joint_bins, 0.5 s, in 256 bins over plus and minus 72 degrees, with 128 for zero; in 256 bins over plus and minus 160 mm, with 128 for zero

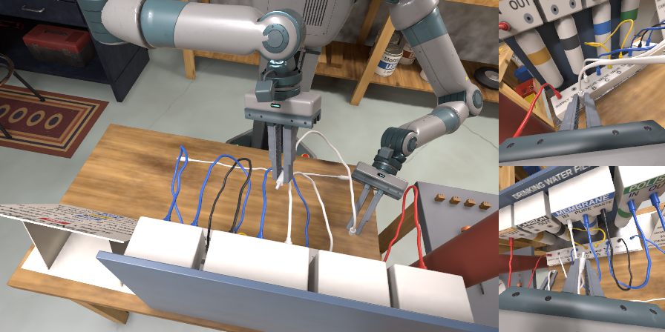R joints 92 20 -83 102 -106 83 -78, 659 16 323, 36 19 -91, -30 -91 -30, 13. L joints 19 49 -39 121 -163 46 30, 639 235 111, 80 -32 -51, -43 -89 -12, 13. Torso joints 738. Base. Camera 1005 -23 800, -59 -5 -80, -17 98 6

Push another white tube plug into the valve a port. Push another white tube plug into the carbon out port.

122 111 130 89 132 109 83 1 117 88 165 106 136 115 89 0 128 128 128 128
